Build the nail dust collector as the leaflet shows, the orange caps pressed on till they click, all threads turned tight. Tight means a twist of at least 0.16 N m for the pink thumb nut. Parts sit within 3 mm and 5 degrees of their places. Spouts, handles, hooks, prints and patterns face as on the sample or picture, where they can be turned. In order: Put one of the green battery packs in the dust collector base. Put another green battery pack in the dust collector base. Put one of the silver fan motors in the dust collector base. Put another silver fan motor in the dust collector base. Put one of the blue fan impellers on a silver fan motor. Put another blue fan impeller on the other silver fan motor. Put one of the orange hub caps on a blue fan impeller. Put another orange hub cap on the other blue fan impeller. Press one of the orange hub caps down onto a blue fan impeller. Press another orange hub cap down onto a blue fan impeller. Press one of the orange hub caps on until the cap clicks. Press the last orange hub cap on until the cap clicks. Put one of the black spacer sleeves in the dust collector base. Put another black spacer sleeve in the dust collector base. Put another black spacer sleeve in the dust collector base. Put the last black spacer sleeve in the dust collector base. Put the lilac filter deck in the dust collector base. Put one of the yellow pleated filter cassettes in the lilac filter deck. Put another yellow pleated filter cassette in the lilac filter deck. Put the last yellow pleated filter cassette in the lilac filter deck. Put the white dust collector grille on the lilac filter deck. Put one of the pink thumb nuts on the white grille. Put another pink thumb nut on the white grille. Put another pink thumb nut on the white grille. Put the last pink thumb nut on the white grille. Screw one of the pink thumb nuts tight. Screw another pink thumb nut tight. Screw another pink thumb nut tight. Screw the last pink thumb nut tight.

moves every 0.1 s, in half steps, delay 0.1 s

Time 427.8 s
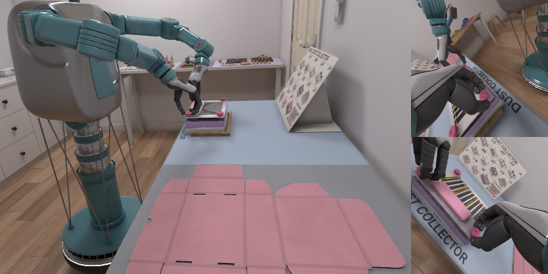C523 R477576512500600500599500515023t515528623i524565625m506566625e430505443 L483577561500600501522499597027t515475624i525432625m506434624e452506635

R501500498502426501500i500503501m501502501 L500502500498428499500m500497501
R500500500500434500500m501502501 L501500498499436502500
R500500500500442500500 L498498499499444502500i499499500e502452497
R502498501502448501500 L498500499499448502500e499482502
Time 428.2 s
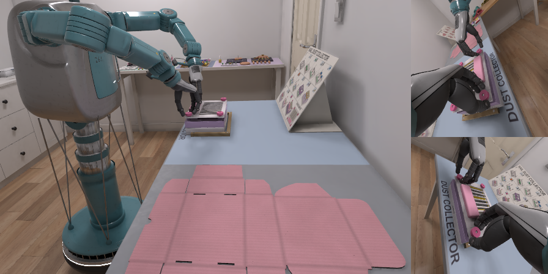C523 R477577511500600499578500562029t515525624i524569626m506569625e427499438 L483577561500600501473499596029t515475624i525432625m506431625e450496641

R502498501502452501500 L498500499499452502500e492522516
R503500499500456500500 L500500500500454500500
R503500499498458499500i500501500e502516501 L502500501500454500500
R500500500500452500500e489562484 L503500499500450500500
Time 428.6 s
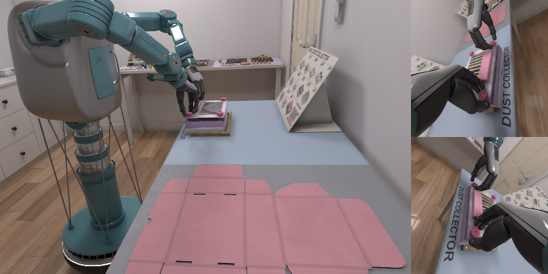C523 R477576511500600499553500585029t515525624i524569626m507569625e429490441 L483577561499600501442499581029t515475624i524431625m506431625e449497643

R498502499500440500500 L503500499500438500500
R498500499500428500500 L503500499499426497500
R499498502502420501500 L503498499499418497500
R498500503502414501500 L500500500500412500500e518530450
